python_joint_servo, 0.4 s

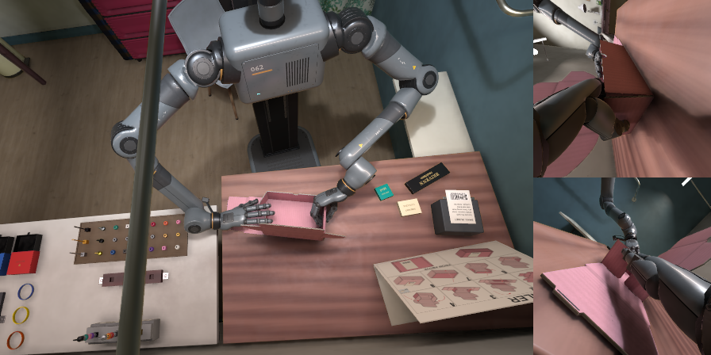R joints 48 73 -105 90 18 53 23, 440 -200 797, 14 57 -81, 6 82 58, 29, tips 58 103 74, 34 145 94, 6 152 102, -22 141 100. L joints 22 55 -56 118 53 -24 -61, 508 44 836, 66 -22 -72, 24 97 -8, 5, tips 15 -34 122, 24 -54 123, 6 -57 123, -14 -59 121. Torso joints 672. Base. Camera 692 -101 1858, -35 -1 -94, 22 97 -10
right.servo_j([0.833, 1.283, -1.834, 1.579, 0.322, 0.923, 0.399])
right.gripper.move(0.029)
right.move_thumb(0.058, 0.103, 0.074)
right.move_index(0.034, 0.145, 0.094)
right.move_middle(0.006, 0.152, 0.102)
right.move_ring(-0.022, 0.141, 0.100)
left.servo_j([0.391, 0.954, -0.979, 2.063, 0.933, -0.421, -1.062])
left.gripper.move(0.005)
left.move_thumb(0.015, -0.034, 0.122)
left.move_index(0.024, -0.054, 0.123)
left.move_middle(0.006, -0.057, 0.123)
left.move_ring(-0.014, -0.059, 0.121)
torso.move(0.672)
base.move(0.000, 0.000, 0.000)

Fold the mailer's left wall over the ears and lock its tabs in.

right.servo_j([0.881, 1.324, -1.854, 1.632, 0.277, 0.870, 0.479])
right.gripper.move(0.028)
right.move_index(0.033, 0.143, 0.096)
right.move_middle(0.006, 0.153, 0.101)
right.move_ring(-0.018, 0.118, 0.118)
left.servo_j([0.511, 1.032, -1.104, 2.018, 1.337, -0.199, -1.273])
left.gripper.move(0.000)
left.move_thumb(0.018, -0.036, 0.122)
left.move_index(0.024, -0.056, 0.124)
left.move_middle(0.006, -0.059, 0.123)
left.move_ring(-0.014, -0.057, 0.120)
base.move(0.000, 0.000, -0.001)
